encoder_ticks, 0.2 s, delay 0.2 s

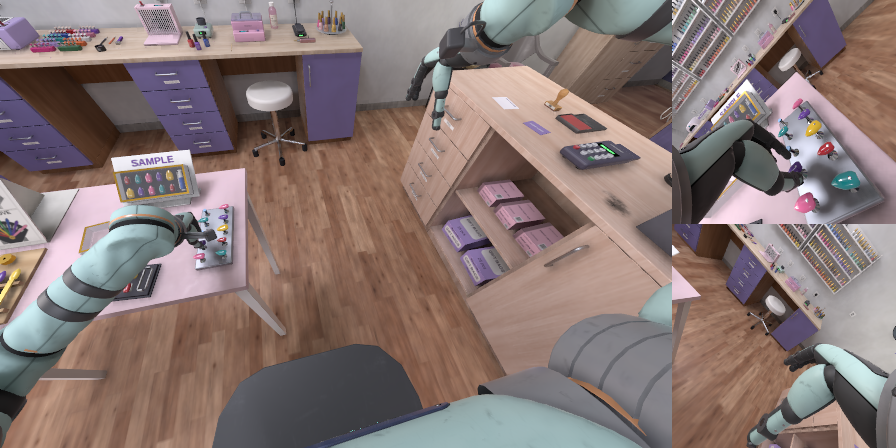R joints 127 90 -99 117 -114 79 -147, 500 -267 322, 0 0 -100, 100 0 0, 81, tips 13 -10 103, 18 89 104, 3 90 105. L joints 35 47 -29 121 61 -113 97, 491 223 51, 0 0 -100, -98 -19 0, 11, tips 12 -22 105, 14 -56 106, 6 -37 62. Torso joints 216. Base. Camera 151 -19 527, 55 -16 -82, -23 -97 4
3498,3075,926,3378,745,2949,371,81,13,-10,103,18,89,104,3,90,105,2444,2578,1713,3427,2737,762,3151,11,12,-22,105,14,-56,106,6,-37,62,216,0,0,2048

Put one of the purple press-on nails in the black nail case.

3498,3075,926,3378,745,2949,371,81,13,-10,103,18,89,104,3,90,105,2433,2571,1703,3419,2707,780,3149,12,13,-22,105,13,-57,106,6,-37,63,216,0,0,2048
